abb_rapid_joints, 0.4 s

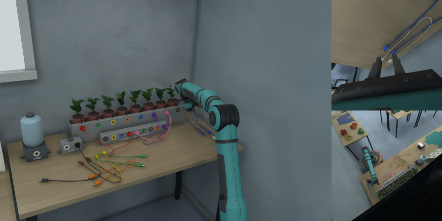R joints 23 21 78 -23 93 120, 728 -382 115, -33 -28 -90, 62 -79 1, 29. Camera -440 917 910, 68 -61 -40, -65 -76 5
MoveAbsJ [23.4,21.0,77.6,-22.9,93.1,119.8], vmax, fine, tool0;
g_MoveTo 29.2;

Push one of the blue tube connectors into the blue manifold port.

MoveAbsJ [31.4,23.1,76.4,-7.0,99.9,160.3], vmax, fine, tool0;
